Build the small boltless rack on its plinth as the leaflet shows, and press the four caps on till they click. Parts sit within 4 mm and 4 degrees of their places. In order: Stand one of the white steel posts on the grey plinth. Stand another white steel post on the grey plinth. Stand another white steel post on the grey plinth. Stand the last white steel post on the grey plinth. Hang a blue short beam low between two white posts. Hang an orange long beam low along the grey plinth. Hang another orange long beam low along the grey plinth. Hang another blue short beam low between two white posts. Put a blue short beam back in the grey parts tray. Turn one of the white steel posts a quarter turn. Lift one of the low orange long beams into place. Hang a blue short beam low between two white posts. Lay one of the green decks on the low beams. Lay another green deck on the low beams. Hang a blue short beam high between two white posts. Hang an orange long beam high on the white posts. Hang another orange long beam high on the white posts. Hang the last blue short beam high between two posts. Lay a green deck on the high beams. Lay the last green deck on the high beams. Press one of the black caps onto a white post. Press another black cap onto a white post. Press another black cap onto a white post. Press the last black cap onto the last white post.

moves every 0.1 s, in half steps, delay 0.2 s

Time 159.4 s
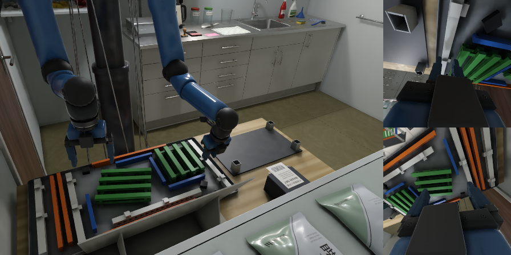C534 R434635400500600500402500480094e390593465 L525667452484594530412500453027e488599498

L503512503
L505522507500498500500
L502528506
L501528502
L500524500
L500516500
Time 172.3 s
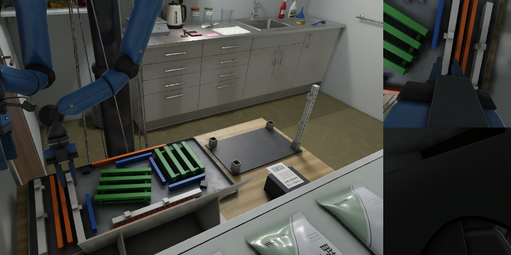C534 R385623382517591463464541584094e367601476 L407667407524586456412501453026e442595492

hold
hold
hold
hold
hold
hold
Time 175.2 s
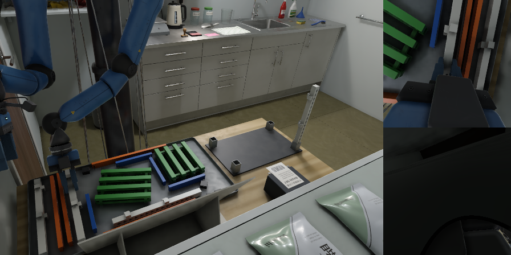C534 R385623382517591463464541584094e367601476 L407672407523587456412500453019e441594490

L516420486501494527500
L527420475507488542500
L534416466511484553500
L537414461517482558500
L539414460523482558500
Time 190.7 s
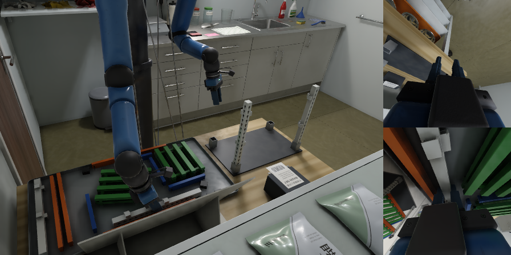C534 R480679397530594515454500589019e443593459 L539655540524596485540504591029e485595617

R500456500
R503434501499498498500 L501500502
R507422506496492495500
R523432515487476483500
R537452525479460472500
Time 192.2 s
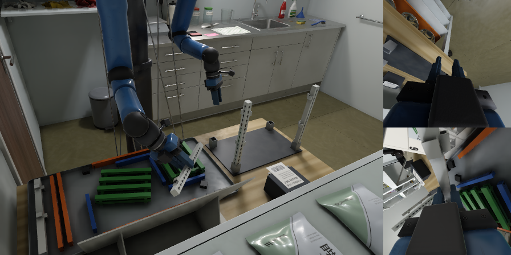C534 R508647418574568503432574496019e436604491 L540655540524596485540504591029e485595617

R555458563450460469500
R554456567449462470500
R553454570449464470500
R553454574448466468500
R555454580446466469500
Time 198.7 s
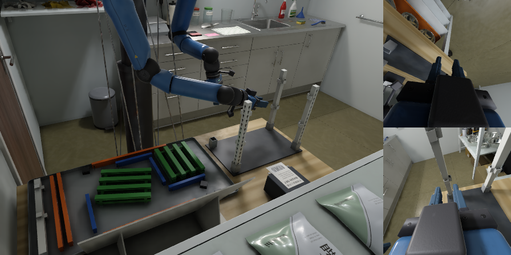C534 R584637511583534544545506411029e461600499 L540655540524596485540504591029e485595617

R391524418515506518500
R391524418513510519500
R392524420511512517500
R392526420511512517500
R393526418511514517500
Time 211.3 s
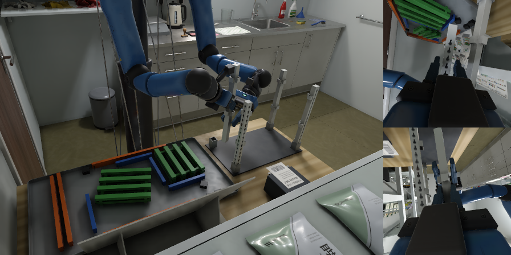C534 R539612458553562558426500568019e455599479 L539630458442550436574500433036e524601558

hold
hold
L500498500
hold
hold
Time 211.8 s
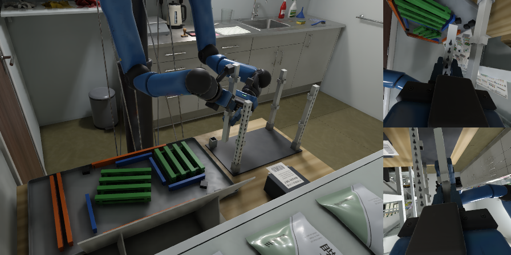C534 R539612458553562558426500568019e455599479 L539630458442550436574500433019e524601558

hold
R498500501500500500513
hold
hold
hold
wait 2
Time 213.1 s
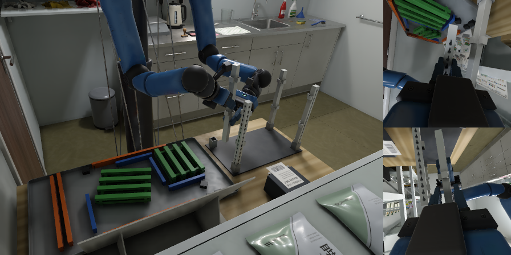C534 R535607454553562558426500568032e454598476 L539630458442550436574500433019e524601558

R435518415465500481500 L482522551496520499500
R420542414458492484500 L476534573493530498500
R410556418454486491500 L471540585496534499500
R405562422452482498500 L471544585500530500500
R402564423453478505500 L479542570504524501500
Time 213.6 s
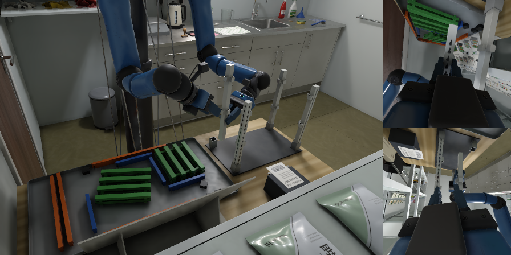C534 R520609435561566543427525564032e448599474 L536635468434549443563496423019e523602562

R399564426455476510500 L486534548507516502500
R395562428459474515500 L493520526507508502500
R390560432462472518500 L497508510
R388556432465468521500
R385554436468466524500
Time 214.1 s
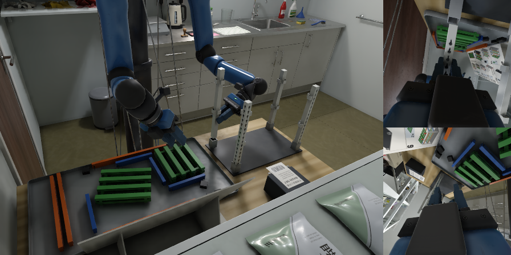C534 R493626414551583523416543533032e440600474 L531645484424549458548499412019e521603566

R383550436470466528500
R383548436472464529500
R382548434473462531500
R380548435474460533500
R386544439476462532500
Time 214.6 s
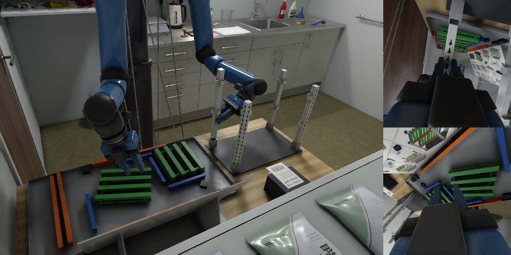C534 R462640396526596510404527494032e436598469 L531645484424550458548499412019e521603565

R398538448479464529500
R420528457484470525500
R444518469488480519500
R469510484494488513500
R489504493496494506500
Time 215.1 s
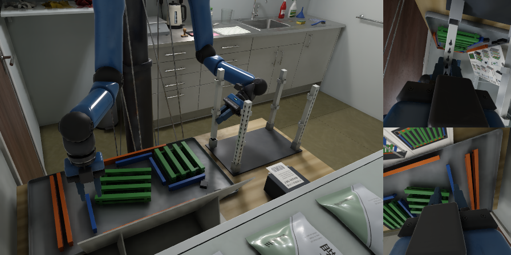C534 R433651381499600494409497459032e432597464 L531645484424550458548499412019e521603565

hold
R501500502
hold
hold
hold
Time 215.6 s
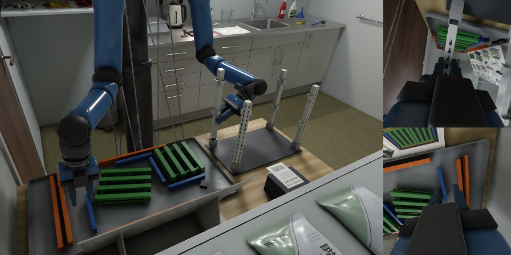C534 R429653379494599491412491454032e432597465 L531645484424550458548500412019e521603565

hold
L500502500
L502508499503500501500
L502510499
L500508500500500500500
L500510500
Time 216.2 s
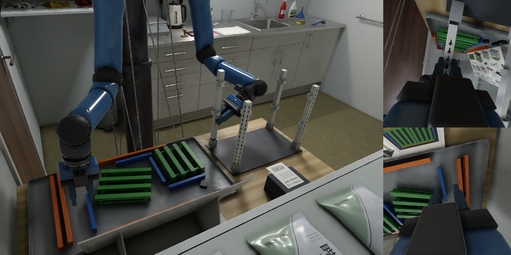C534 R429653379494599491412491454032e432597465 L531647484424550459548501412019e522602565

L500514500
L500518500
L499522503
L499524503
L500526500
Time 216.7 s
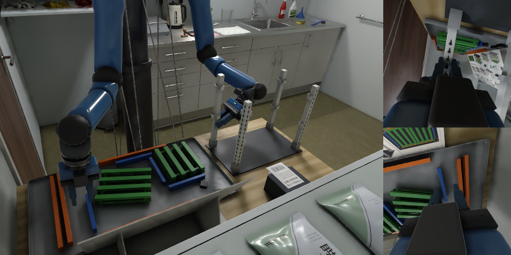C534 R429653379494599491412491454032e432597465 L531652484424550459548500412019e522602564

L500522500
L500516500
L499512503
L501506502
L500502500
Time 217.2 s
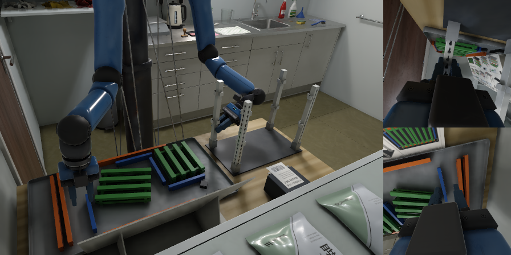C534 R429653379494599491412491454032e432597465 L531657484424550459548500412019e524602563

hold
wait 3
L499498503500500500510
hold
hold
L500500500
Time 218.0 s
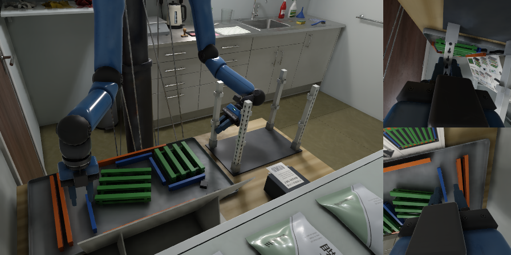C534 R429653379494599491412491454032e432597465 L531658484424550459548500412019e524602563

R497508510504500501487 L510496505
R496522523513502500500 L526490514
R491538539519502499500 L543486525
R487552552523502500500 L555484533499502498500
R489556551522504501500 L545490541497514486500
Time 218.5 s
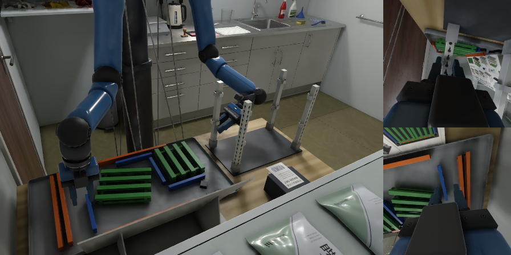C534 R429655382494600495411493454032e432597464 L534657486424550459548500412029e525601563

R495546532515502501500 L517504547493530469500
R497530514 L501510555488542455500
L500508564481544447500
R499502503 L505506571476542445500
L505504573478542446500
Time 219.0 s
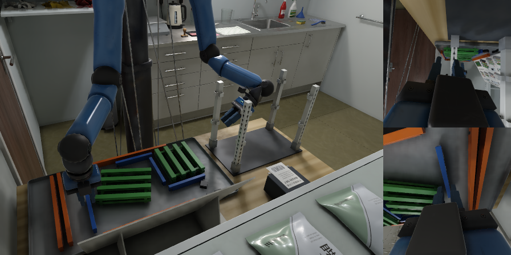C534 R426668391494599511411500455019e431596464 L543656499431566471524484404029e522603568

L507502572480544446500
L507502572481544443500
L506502574484546444500
L506498574488546445500
L504496575492546443500
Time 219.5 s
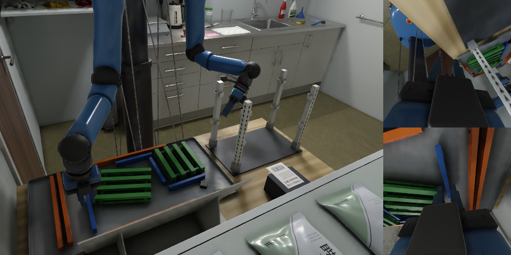C534 R427668392494599511411500455019e431596464 L545657519463590477470465411029e502605584

L503496578494548443500
L502498576498546448500
L501498568502542452500
L501496555503534463500
L501498538503524473500
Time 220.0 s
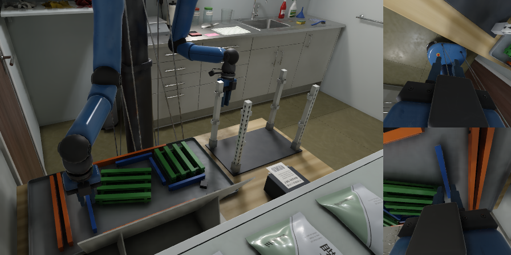C534 R426668391494599511411500455019e431596464 L546656538498598479426485434029e483601598

L501500521503512484500
hold
hold
L500500500500500500500
hold
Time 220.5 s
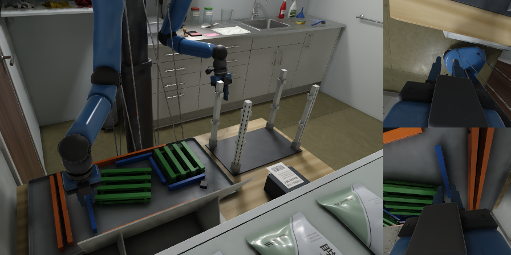C534 R426668391494599511411500455019e431596464 L546655547516597480414504450029e472595606

hold
L500500500
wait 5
L502500499
hold
L500500500
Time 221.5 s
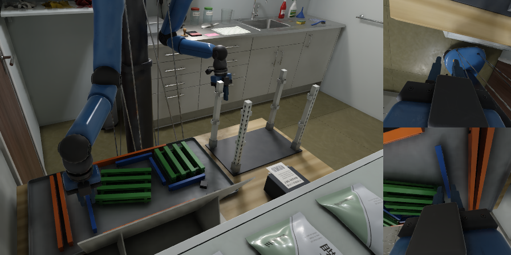C534 R426668391494599511411500455019e431596464 L546655547516597480414504450029e472595605

hold
R500500500
R502510499
R501522497
R501526497
R502526499
R500528500
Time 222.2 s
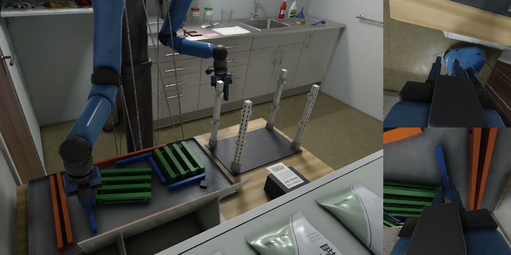C534 R427671391494599511411500455019e431596463 L546656547516597480414504450029e472595605

R500530500
R500524500
R500516500502500499481
hold
hold
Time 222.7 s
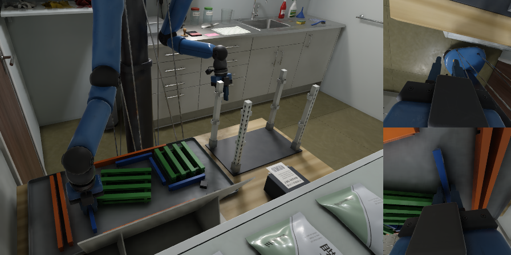C534 R427679391494599511411500455019e431594460 L546656547516597480414504450029e472595605

hold
hold
hold
R500496500
R500478500
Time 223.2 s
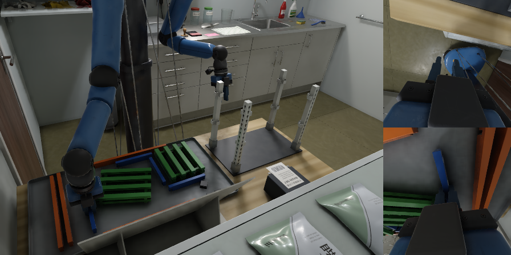C534 R427679391495599512411500455011e431594460 L546656547516597480414504450029e472595605

R500456500
R503434501
R511420507500492500500
R543426518504468499500
R574444533508446497500
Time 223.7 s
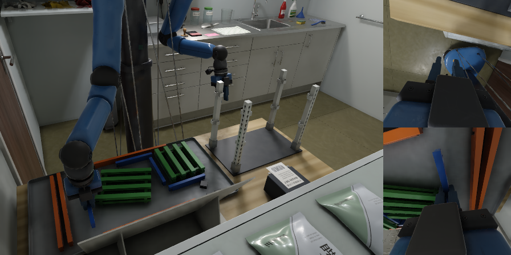C534 R427668391495599511411500455011e431597464 L546656547516597480414504450029e472595605

R594460540509434497500
R599472545509428497500
R600480546507428495500
R600484551507428495500
R598484553506428493500
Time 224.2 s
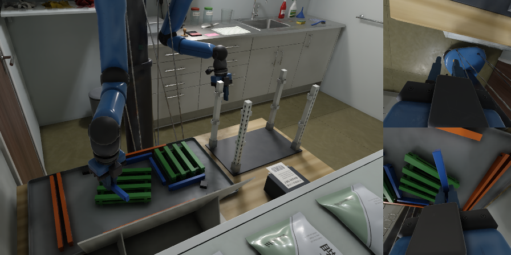C534 R449655401490599513448506415011e439600472 L547656547516597480414504450029e472595606

R596484554504428494500
R596486554502428493500
R595486557502428493500
R593484557502428493500
R593484557501428491500
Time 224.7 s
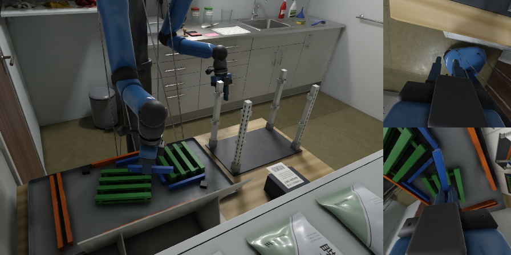C534 R473651413487599509507510401011e444601479 L546656547516597480414504450029e472595606

R590484559501430491500
R588484559498430490500
R586484560498428490500
R584482561497428491500
R584482561496430489500
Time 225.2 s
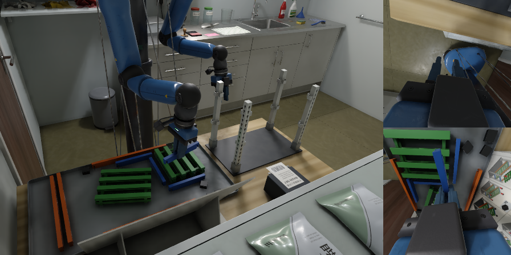C534 R498647429491600501569507428011e449602486 L546656547516597480414504450029e472595606

R582482562495430487500
R579482558495430487500
R574482558493430488500
R568482552493438488500
R557486545494446489500
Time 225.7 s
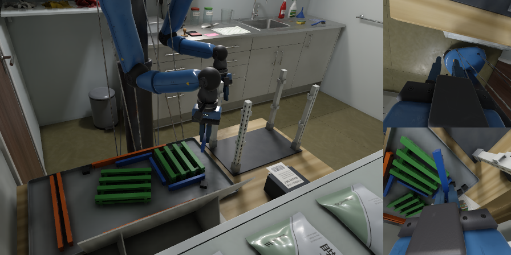C534 R521642446503600494599496487011e453602490 L546656547516597480414504450029e472595606

R541490532497460492500
R525494521498474494500
R512496510499488496500
hold
hold
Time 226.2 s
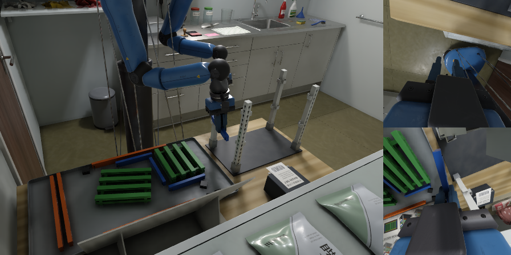C534 R535639456514599493594489532011e456601492 L547656547516597480414504450029e472595606

hold
hold
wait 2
R499502503498500501500
R500504506497500503500
R513504512499502503500
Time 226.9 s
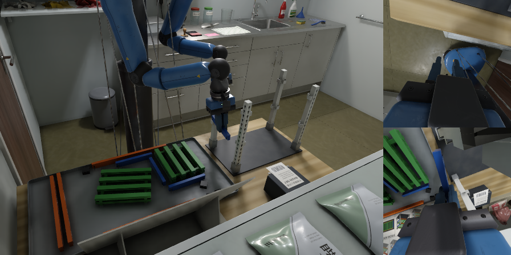C534 R535639457515599492594488533011e455601493 L546656547516597480414504450029e472595605

R526504518500504500500
R527504520
R521504518500494500500
R518506515500484500500
R517506511500478500500
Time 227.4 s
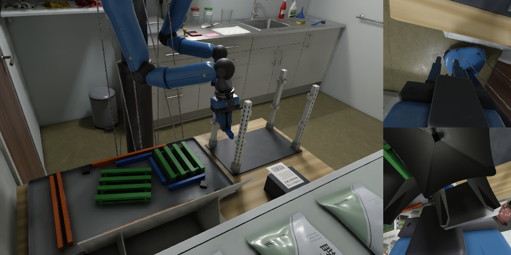C534 R540641461514599491594490534011e459600493 L547656547516597480414504450029e472595605

R513504506502480499500
R510504503501486497500
R504506501
R502508499500498500500
R500510500
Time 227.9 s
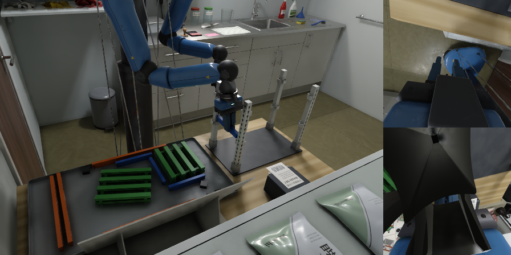C534 R544642463516599494588489547011e460600493 L546656547516597480414504450029e472595605

R500512500
R498514501
R498512501
R500508500
R500506500
